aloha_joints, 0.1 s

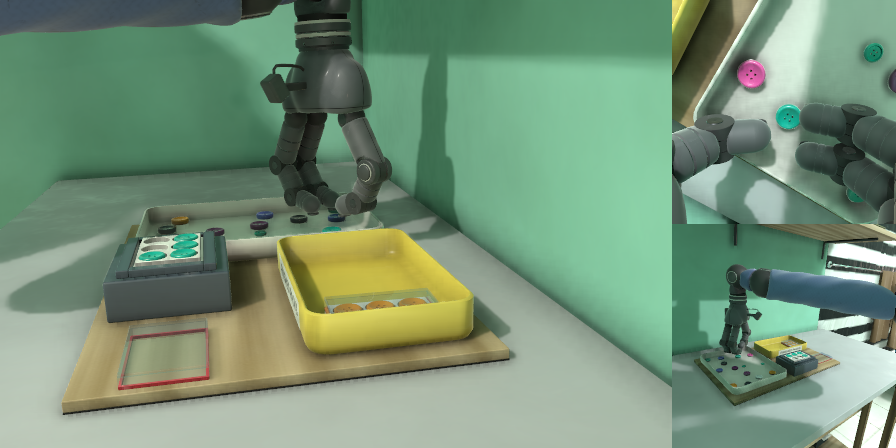R joints 28 3 2 69 -2 -97 -92, 891 -288 39, 0 -3 -100, -4 100 -3, 18, tips 0 -21 159, 15 20 160, -15 19 160. Torso joints 930. Base. Camera 410 -862 219, 62 74 -25, 76 -65 -4
[0.489, 0.044, 0.027, 1.211, -0.043, -1.691, -1.613, 0.12, 0.000, -0.021, 0.159, 0.015, 0.020, 0.160, -0.015, 0.019, 0.160, 0.930, 0.000, 0.000, 0.000]

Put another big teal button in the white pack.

[0.486, 0.046, 0.021, 1.192, -0.064, -1.669, -1.630, 0.12, 0.000, -0.021, 0.158, 0.015, 0.020, 0.160, -0.015, 0.020, 0.160, 0.930, 0.000, 0.000, 0.000]
